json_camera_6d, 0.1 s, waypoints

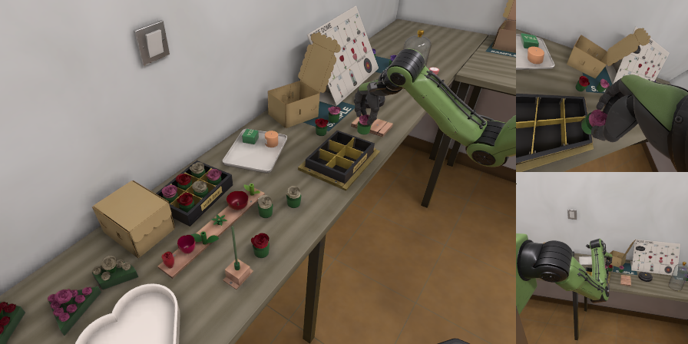R 313 -161 1099, 4 76 65, -29 -62 73, 32, tips 15 23 124, 24 70 125, 6 70 125, -10 41 65. Base. Camera 723, -4 -77 -63
{"arm": {"position": [0.313, -0.161, 1.099], "rotation": [-0.957, 0.217, -0.192, -0.287, -0.618, 0.732], "gripper": 0.032, "thumb": [0.015, 0.023, 0.124], "index": [0.024, 0.070, 0.125], "middle": [0.006, 0.070, 0.125], "ring": [-0.010, 0.041, 0.065]}, "base": [0.000, 0.000, 0.000]}

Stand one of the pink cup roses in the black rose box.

{"arm": {"position": [0.313, -0.161, 1.100], "rotation": [-0.955, 0.224, -0.195, -0.294, -0.611, 0.735], "gripper": 0.028, "thumb": [0.015, 0.025, 0.125], "index": [0.024, 0.070, 0.124], "middle": [0.006, 0.070, 0.124], "ring": [-0.010, 0.041, 0.065]}, "base": [0.000, 0.000, 0.000]}
